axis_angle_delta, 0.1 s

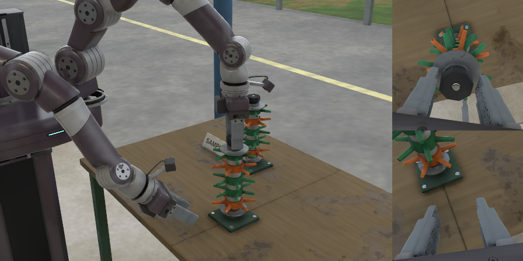R 429 278 87, 16 73 -66, 97 -22 -1, 50. L 421 432 238, 0 0 -100, 89 -45 0, 52. Base. Camera 1242 -243 731, -76 52 -40, 57 82 -2

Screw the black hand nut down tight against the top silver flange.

right position: 0.0 0.0 0.0
left position: 0.0 0.0 0.1; rotation: -0.01 -0.04 1.00 11.0
base: 0.0 0.0 0.0
